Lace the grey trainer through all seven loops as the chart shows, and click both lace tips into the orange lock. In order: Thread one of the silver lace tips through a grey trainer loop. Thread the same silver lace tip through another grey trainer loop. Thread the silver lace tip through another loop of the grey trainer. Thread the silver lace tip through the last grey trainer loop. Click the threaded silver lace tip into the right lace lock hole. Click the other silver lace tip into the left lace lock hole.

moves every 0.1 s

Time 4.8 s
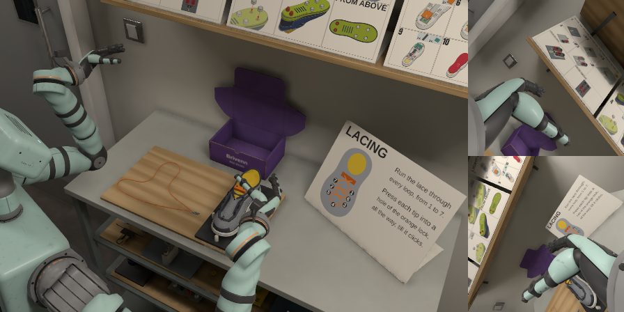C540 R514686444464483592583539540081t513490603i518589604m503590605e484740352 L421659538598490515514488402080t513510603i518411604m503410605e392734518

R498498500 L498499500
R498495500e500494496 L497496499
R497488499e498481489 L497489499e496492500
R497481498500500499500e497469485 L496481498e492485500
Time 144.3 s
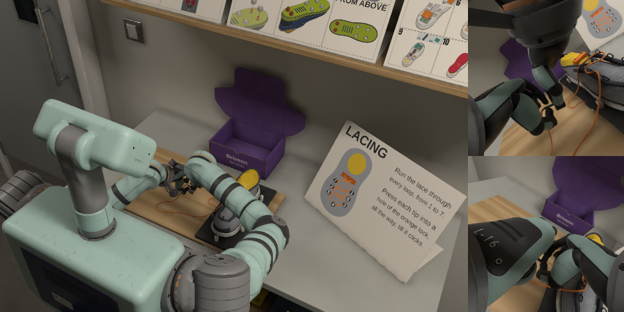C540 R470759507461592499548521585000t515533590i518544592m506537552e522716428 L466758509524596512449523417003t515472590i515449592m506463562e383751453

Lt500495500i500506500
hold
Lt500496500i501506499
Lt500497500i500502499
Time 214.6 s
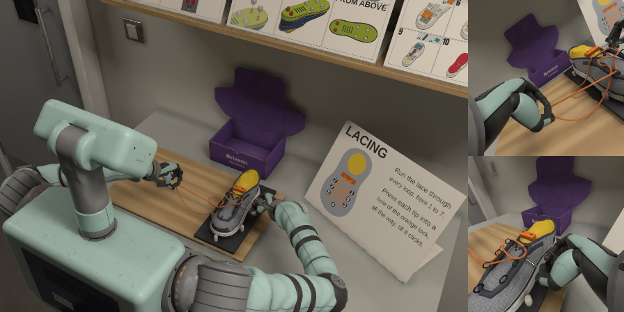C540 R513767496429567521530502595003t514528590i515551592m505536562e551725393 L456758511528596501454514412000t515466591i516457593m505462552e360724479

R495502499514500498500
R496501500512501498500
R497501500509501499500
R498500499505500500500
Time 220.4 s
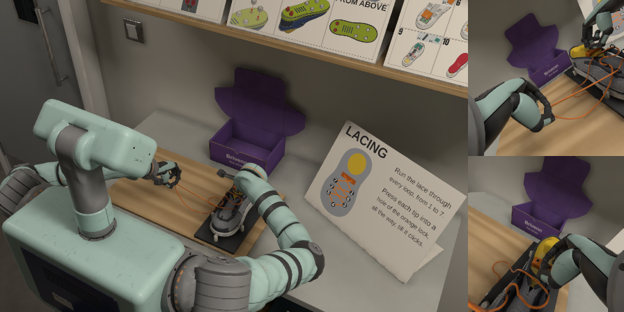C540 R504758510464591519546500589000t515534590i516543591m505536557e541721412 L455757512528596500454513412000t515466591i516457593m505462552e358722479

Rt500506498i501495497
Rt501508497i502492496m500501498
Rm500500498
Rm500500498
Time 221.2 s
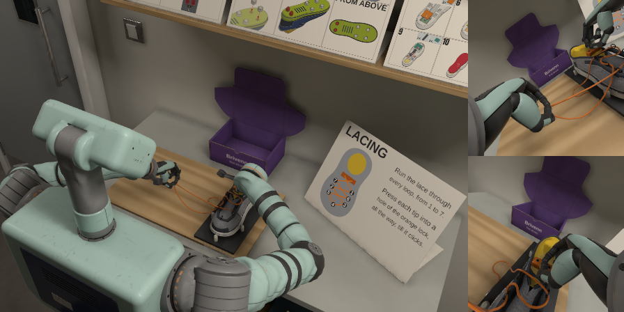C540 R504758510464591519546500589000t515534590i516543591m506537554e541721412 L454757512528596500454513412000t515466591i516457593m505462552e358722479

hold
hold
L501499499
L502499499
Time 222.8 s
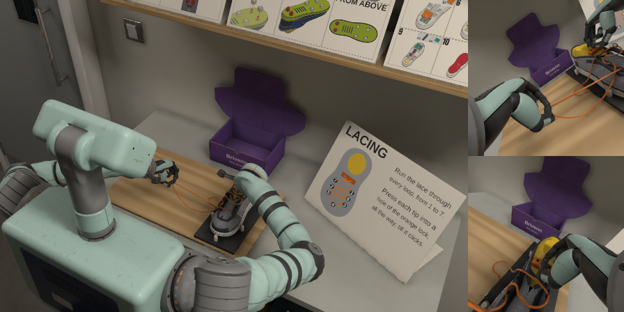C540 R504758510464591519546500589000t515534590i516543591m506538553e541721412 L453757513528596500454513412000t515466591i516457593m505462552e356721479

L495497503t501490494i502511492
Lt502488493i503512491
Lt502487492i503513490
Lt502486491i503514489
L497498501t502484490i503515488
Li504515488
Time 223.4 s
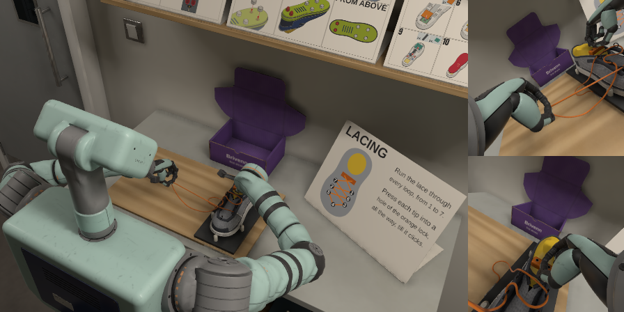C540 R505758509464591519546500589000t515534590i516543591m506538553e541721412 L452756513528596500453513412000t515465591i516457593m505462552e356720479

hold
Lt502485489
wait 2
L499498501
L501499500
L501499499
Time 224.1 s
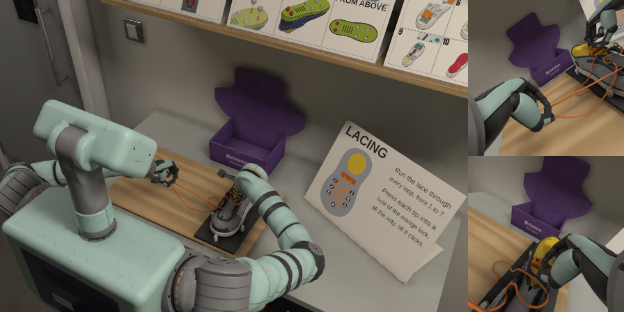C540 R505758509464591519546500589000t515534590i516543591m506538553e541721412 L453757513528596500454513412000t515465591i516457593m505462552e356721479

R500501499 L501499498
R500499498 L501499499
R501496498
R502492497
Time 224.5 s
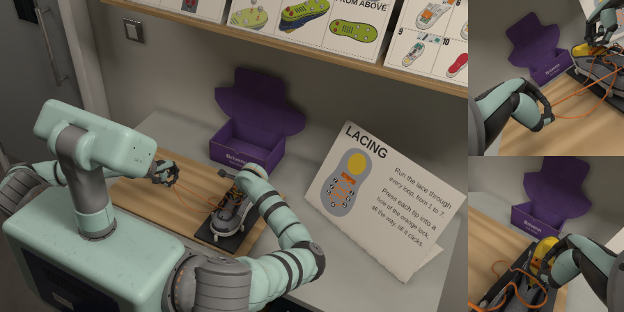C540 R505758509464591519546500589000t515534590i516543592m506538553e541720412 L453757513527596500454513412000t515465591i516457593m505462552e357721479

R502490495
R504492491500499503500t501508496
R507494487500498506500e513496488
R511498483500497510500
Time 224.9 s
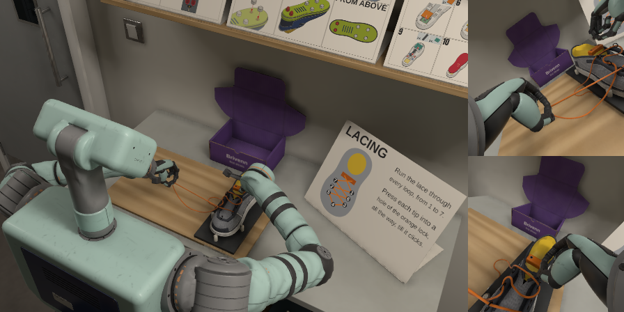C540 R507755506460590519545502589000t515534590i516543592m506538553e545719409 L453757513528596500454513412000t515465591i516457593m505462552e357721479

R512501481499496513500
R511503481500496514500
R510504482500496513500t500506497i501494496m500500499 Lt502486491i503514489
R507508483500496511500t501503498i501497497m500500501 Lt501491494i502510493
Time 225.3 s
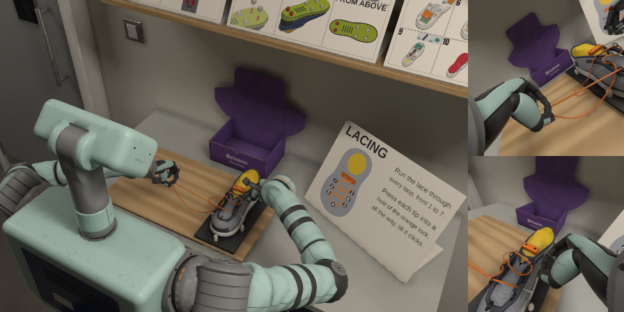C540 R511756498442580515539511592000t515534590i516543592m506538553e551720399 L453757513527596500454513412000t515465591i516457593m505462552e357721479

R505512484500497510500t500498499i500504499m500499504 Lt501493495i502508494
R503516485500497509500t500494500i499508500m500499508
R501518486500497509500t500494501i499508501m500500506
R500516488500498507500m500500505 Lt501490494i502510493
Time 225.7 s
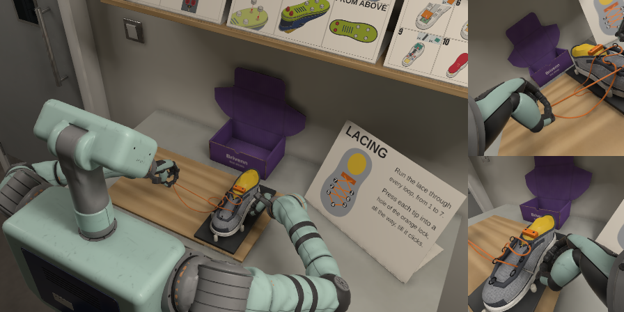C540 R513763492430571512532516593001t515530590i515549592m506537559e552724392 L453757513527596500454513412000t515466591i516457593m505462552e357721479

R500511491500498505500m500500503 Lt502489494i503511492
R500506495500499503500 Lt501492495i502508494
R499501498
hold
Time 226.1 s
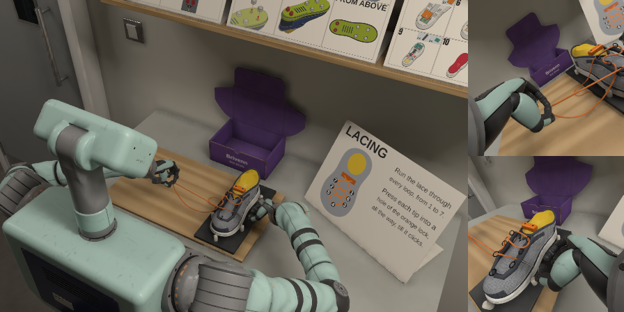C540 R513767489426567511530517594004t515528591i515551592m506537562e552726390 L453757513527596500454513412000t515466591i516457592m505462552e357721479

Lt501490494i502510493
Lt502489494i503511492
Lt502487493i503512491
Lt501491495i502509494
hold
R499499499501500500500 Lt501492495i502508494
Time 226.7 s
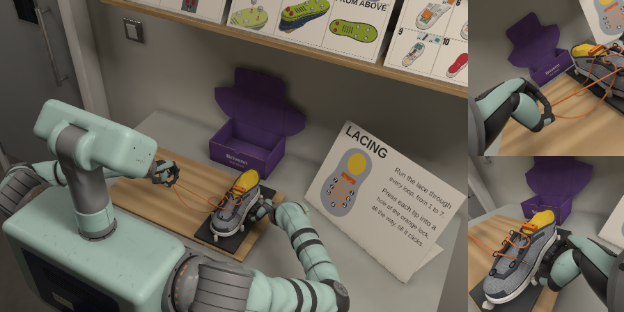C540 R513767489427567511530517594004t515528591i515551592m506537562e552726390 L453757513527596500454513412000t515466591i516457593m505462552e357721479

R498500498506501499500
R496501498512502497500 Lt501490494i502510493
R495502498516502496500 Lt502489494i503511492
R495503498517502496500 Lt501490494i502510493
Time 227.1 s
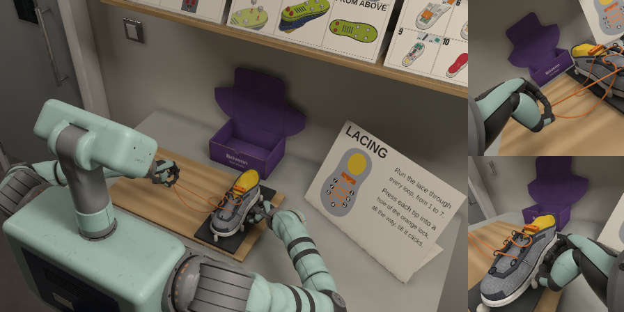C540 R512768489429567523532501595004t515528591i515551592m506537562e549730385 L453757513527596500454513412000t515466591i516457593m505462552e357721479

R495504499516502497500 Lt501492495i502508494
R496503499513502498500 Lt501491495i502509494
R498502499507502499500 Lt501492495
Lt501490494i502510493
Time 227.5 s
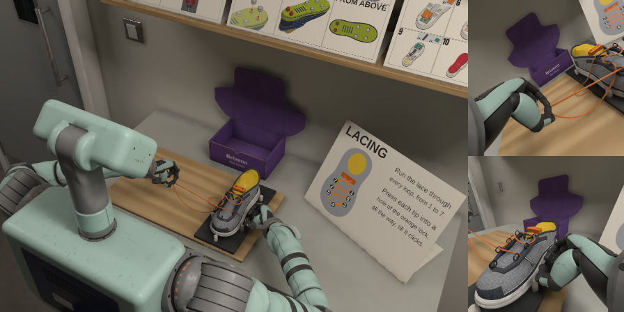C540 R510770490432564537535483592004t515528591i515551592m506537562e545736380 L453757513527596500454513412000t515466591i516457593m505462552e357721479

Lt502489494i503511492
R499498499 Lt501490494i502510493
Lt501492495i502508494
Lt501491494i502510493
Lt502489493i503511492
Lt501490494i502510493
Lt501492495i502508494
R497498500500498500500 Lt501491495i502509494
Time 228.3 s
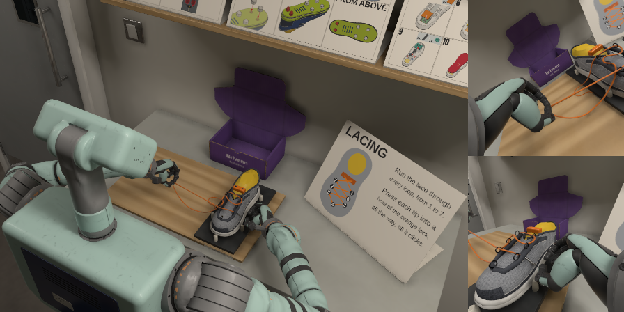C540 R510770490432563537535483592004t515528591i515551592m506537562e545736380 L453757513527596500454513412000t515466591i516457593m505462552e357721479

R495498501499496500500 Lt501492495
R495498501498494500500 Lt501490494i502510493
R495498502498494500500 Lt502489494i503511492
R495498502499496501500 Lt502488493i503513491
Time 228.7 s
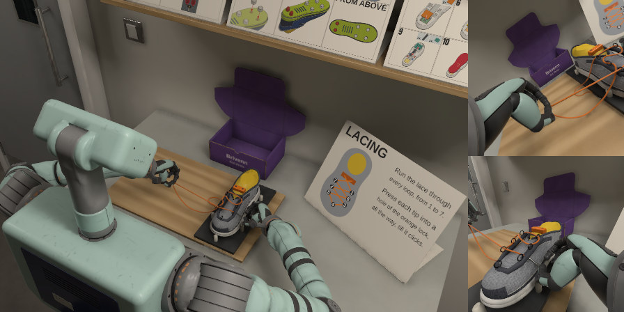C540 R508769490430564531528485595004t515528591i515551592m506537562e548732384 L453757513527596500454513412000t515466591i516457593m505462552e357721479

R494498501499497501500 Lt501492495i502509494
R494499500 Lt501491495
R494501500500499500500 Lt501492495i502508494
R495502501 Lt501491495i502509494
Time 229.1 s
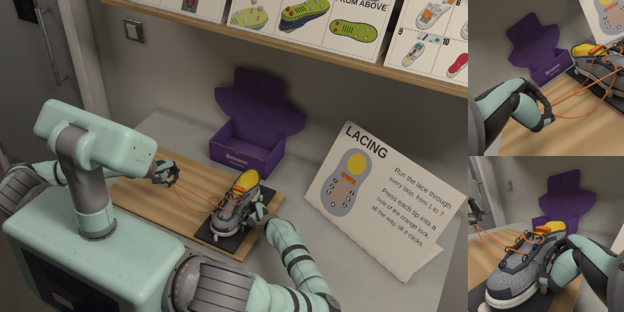C540 R506770491428563528525486596004t515528591i515551592m506537562e547732386 L453757513527596500454513412000t515466591i516457593m505462552e357721479

R496502501 Lt501490494i502510493
R496502500 Lt502488493i503512491
R497501500 Lt502487492i503513490
R498500500 Lt501491494i502509493
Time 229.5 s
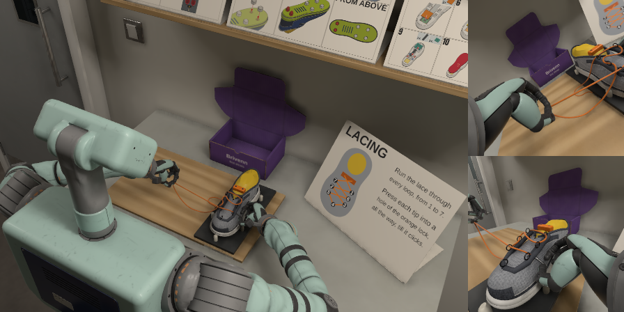C540 R505771492428563528525486596004t515528591i515551592m506537562e546733387 L453757513527596500454513412000t515466591i516457593m505462552e357721479

Lt501492495i502508494
hold
R498499499
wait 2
Rt500506500i500495501
Ri500495500
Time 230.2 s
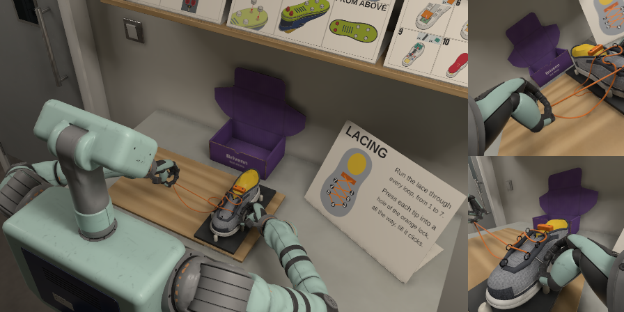C540 R505771492428563528525486596000t515530591i515549592m506537562e546733387 L453757513527596500454513412000t515466591i516457593m505462552e357721479

Ri501495500
Rt500501500i501495500
Rt500500499i500499499
Rt500503497i500498498m500500499
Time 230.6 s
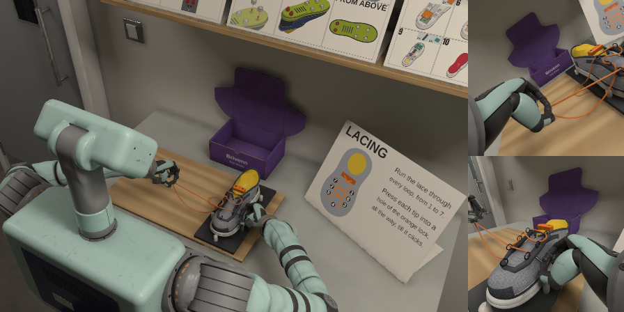C540 R505771492428563528525486596000t515532591i516545591m506537562e546733387 L453757513527596500454513412000t515466591i516457593m505462552e357721479

Rm500500497 Lt501490494i502510493
Ri501497499 Lt502489494i503511492
Rt500502499m500500497 Lt502487493i503512491
Rm500500497 Lt502486491i503514489
Lt502485490i503515488
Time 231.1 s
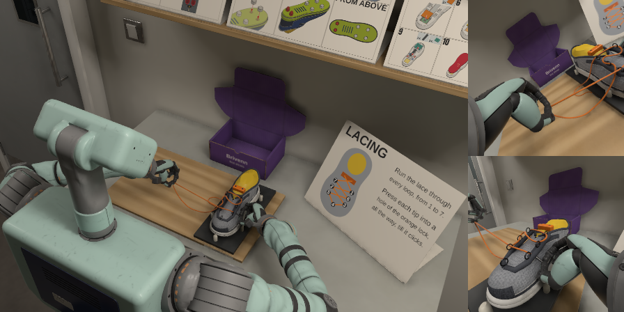C540 R504771492428563528525486596000t515533590i516545591m506537559e546733387 L453757513527596500454513412000t515466591i516457593m505462552e357721479

Rt501503499m500500497 Lt503484490i504515488
hold
L501499498t501489493i502512491
L504499496501499499500i503511492
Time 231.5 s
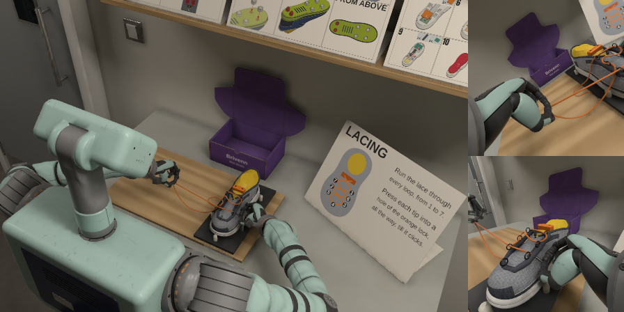C540 R505771492428563528525486596000t515533590i516545591m506537555e546733387 L454757513527596500454513412000t515465591i516457593m505462552e357722479

R500499499500500499500 L505500495t501492495i502508494
R501499499 L504500496
R503498499500500498500 L503499497
R505498499500500497500 L503499497i502509494
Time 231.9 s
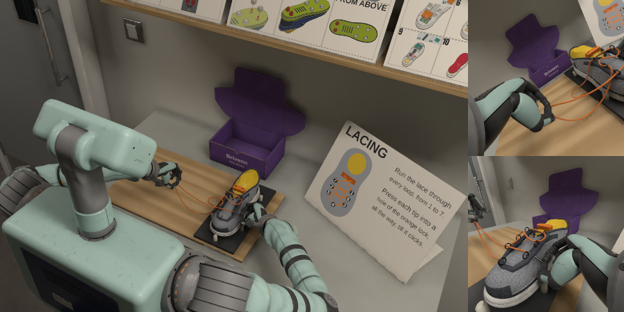C540 R506772492430565528525486596000t515533590i516545591m506537555e547733387 L456757511528596501455514412000t515466591i516456593m505462552e359723478

R506498500500500497500 L503499497
R505497502500500498500 L503499497
R504495505501499498500 L503499497
R504494507501499498500 L503499498
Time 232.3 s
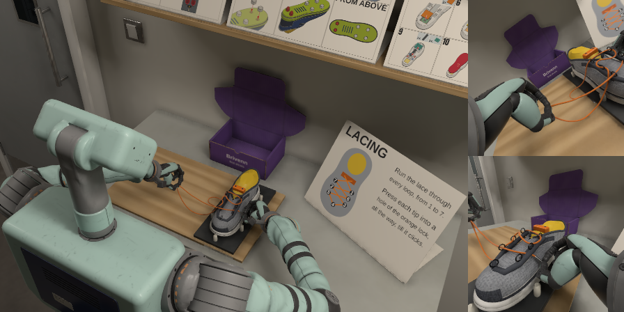C540 R508771494432568528523484596000t515533590i516545591m506537555e547731388 L457758510528596501455514412000t515466591i516457593m505462552e360724478

R505494508501499498500 L503500498
R504495508501498497500 L503500497
R504495508501498497500 L504499496
R505494508502498497500 L505499496
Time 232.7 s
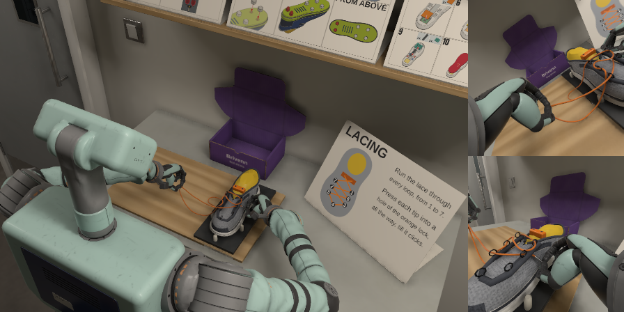C540 R510769498433570527520482596000t515533590i516545591m506537555e547730392 L459758510528596501454514412000t515466591i516457593m505462552e362726478

R505495508502498497500 L505500496
R505495509502498496500 L506500495
R505495508502498496500 L506500495
R504496506501499497500 L505500497
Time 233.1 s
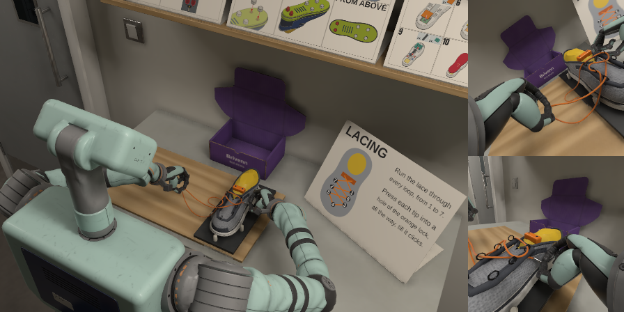C540 R512768502436572527516478596000t515533590i516545592m506537555e546729396 L462759508528596501455514412000t515466591i516457593m505462552e364727478

R502496504i500496498 L503499498
R501497501500500499500i500497498
hold
Ri501496498m500501499
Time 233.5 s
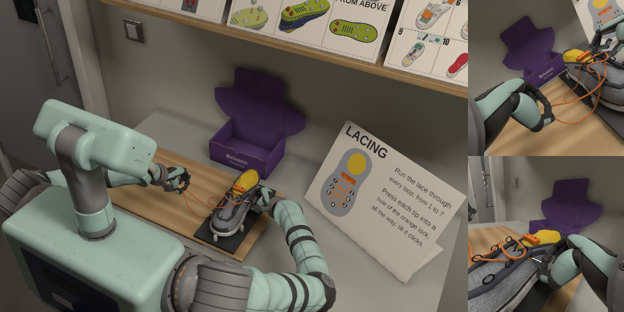C540 R513767502437573527515478596000t515533590i516545591m506537555e546728397 L462759508528596501455514412000t515466591i516457593m505462552e365728478

R500499499i500497498
hold
Rt500503499
hold
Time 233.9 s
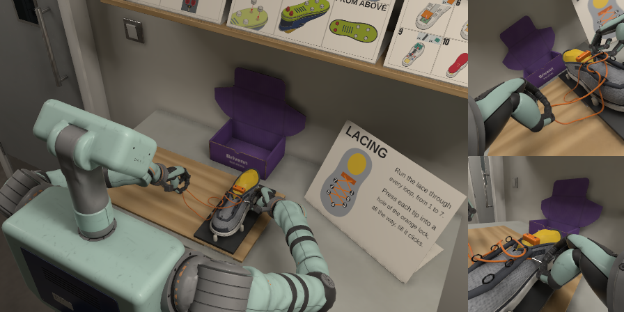C540 R513767503437573527515478596000t515532590i516545591m506538554e546728397 L462759508528596501455514412000t515466591i516457593m505462552e365728478

hold
hold
hold
hold
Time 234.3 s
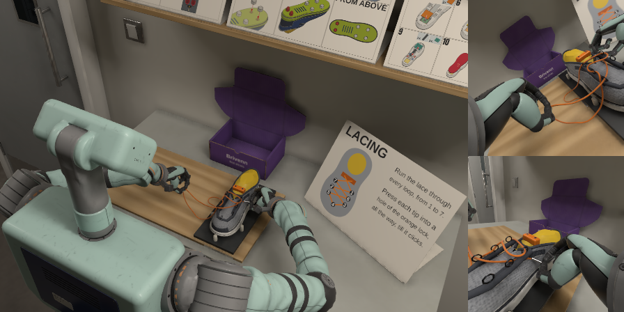C540 R513767502437573527515478596000t515532591i516545591m506538554e546728397 L462759508528596501455514412000t515466591i516457593m505462552e365728478

hold
hold
hold
hold
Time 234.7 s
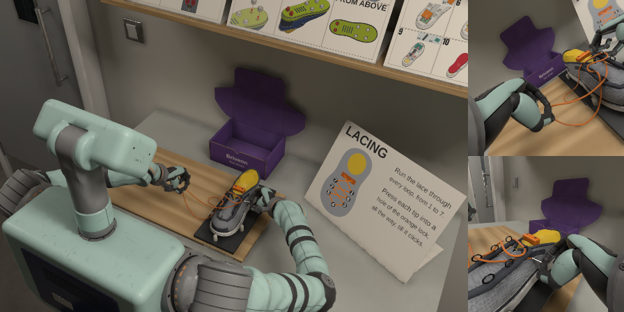C540 R513767502437573527515478596000t515532591i516545591m506538554e546728397 L462759508528596501455514412000t515466591i516457593m505462552e365728478

hold
hold
hold
hold
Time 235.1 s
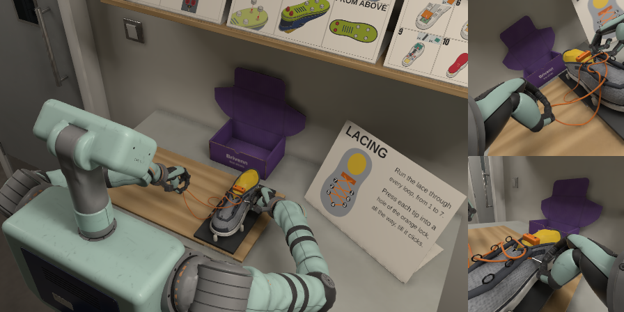C540 R513767502437573527515478596000t515532591i516545591m506538554e546728397 L462759508528596501455514412000t515466591i516457593m505462552e365728478

hold
hold
hold
hold
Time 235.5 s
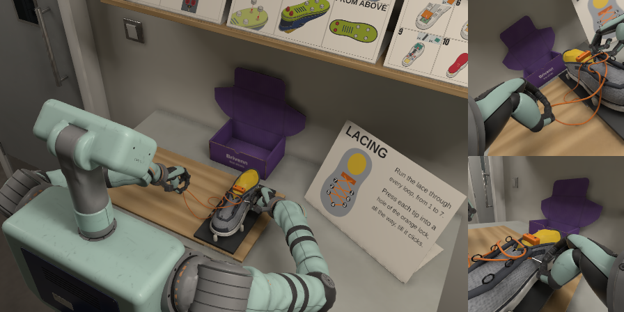C540 R513767502437573527515478596000t515532591i516545591m506538554e546728397 L462759508528596501455514412000t515466591i516457593m505462552e365728478

hold
hold
hold
hold
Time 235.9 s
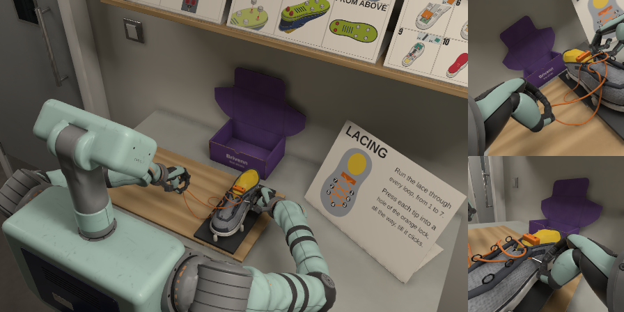C540 R513767503437573527515478596000t515532591i516545591m506538554e546728397 L462759508528596501455514412000t515466591i516457593m505462552e365728478

hold
hold
hold
hold
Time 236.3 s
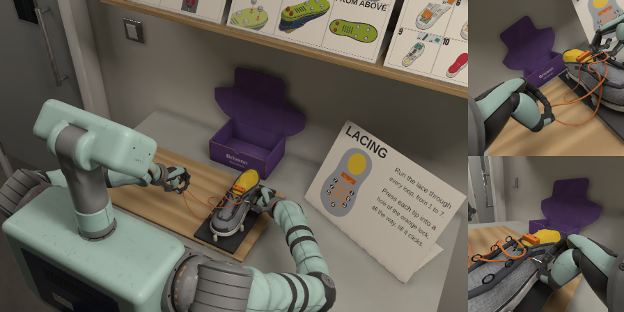C540 R513767503437573527515478596000t515532591i516545591m506538554e546728397 L462759508528596501455514412000t515466591i516457593m505462552e365728478

hold
hold
hold
hold
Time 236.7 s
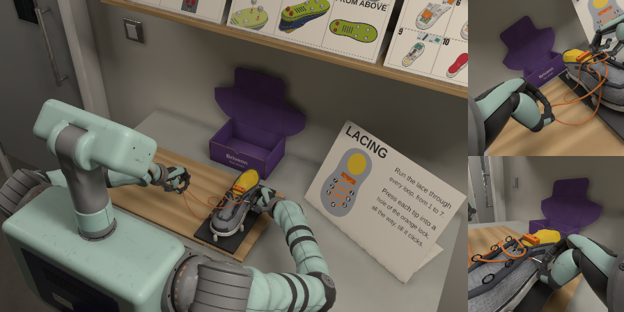C540 R513767503437573527515478596000t515532591i516545591m506538554e546728397 L462759508528596501455514412000t515466591i516457593m505462552e365728478

hold
hold
hold
hold
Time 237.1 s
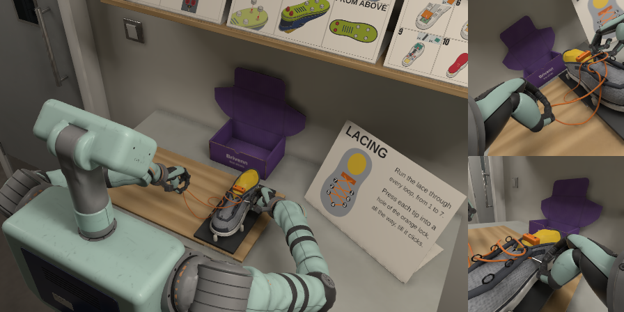C540 R513767503437573527515478596000t515532591i516545591m506538554e546728397 L462759508528596501455514412000t515466591i516457593m505462552e365728478

hold
hold
hold
hold
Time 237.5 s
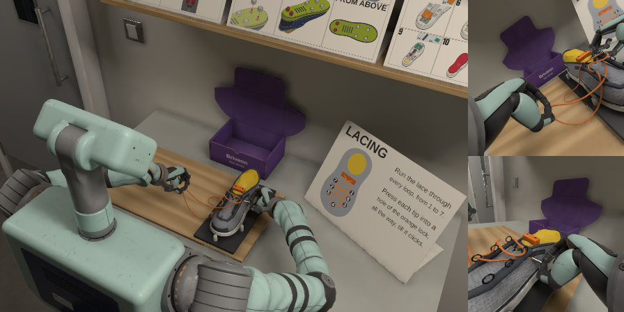C540 R513767503437573527515478596000t515532591i516545591m506538554e546728397 L462759508528596501455514412000t515466591i516457593m505462552e365728478

hold
hold
hold
hold
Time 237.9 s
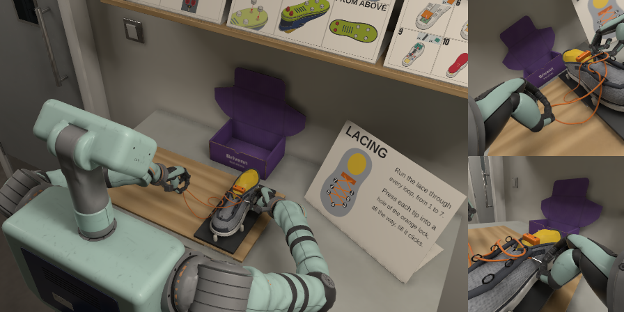C540 R513767503437573527515478596000t515532591i516545591m506538554e546728397 L462759508528596501455514412000t515466591i516457593m505462552e365728478

hold
hold
hold
hold
